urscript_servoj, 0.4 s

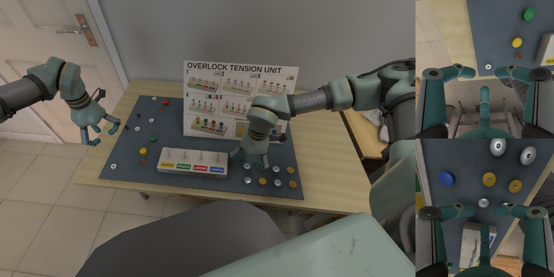R joints 85 55 -114 117 -129 78 86, 404 -283 67, 0 0 -100, -75 66 0, 38, tips 0 -28 133, 23 14 132, -23 14 132. L joints 87 25 -100 66 -116 93 -77, 614 185 141, 0 0 -100, 0 -100 0, 38, tips 0 28 133, 23 -13 132, -23 -13 132. Torso joints 394. Base. Head -18 51. Camera 99 -25 663, 59 -20 -79, -32 -95 0
servoj([1.4815, 0.9603, -1.9976, 2.0380, -2.2496, 1.3606, 1.4927]) # right
rq_move(187) # right
set_thumb([0.000, -0.028, 0.133]) # right
set_index([0.023, 0.014, 0.132]) # right
set_middle([-0.023, 0.014, 0.132]) # right
servoj([1.5175, 0.4327, -1.7493, 1.1507, -2.0210, 1.6274, -1.3388]) # left
rq_move(187) # left
set_thumb([0.000, 0.028, 0.133]) # left
set_index([0.023, -0.013, 0.132]) # left
set_middle([-0.023, -0.013, 0.132]) # left
set_torso([0.394])
set_base([0.000, 0.000, 0.0000])
set_head([-0.3213, 0.8985])

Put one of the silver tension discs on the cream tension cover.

servoj([1.4605, 0.9546, -1.9980, 2.0225, -2.2599, 1.3426, 1.4991]) # right
rq_move(188) # right
set_thumb([0.000, -0.027, 0.133]) # right
set_index([0.023, 0.013, 0.133]) # right
set_middle([-0.023, 0.013, 0.133]) # right
servoj([1.5116, 0.4340, -1.7487, 1.1530, -2.0251, 1.6207, -1.3334]) # left
rq_move(188) # left
set_thumb([0.000, 0.027, 0.133]) # left
set_index([0.023, -0.013, 0.133]) # left
set_middle([-0.023, -0.013, 0.133]) # left
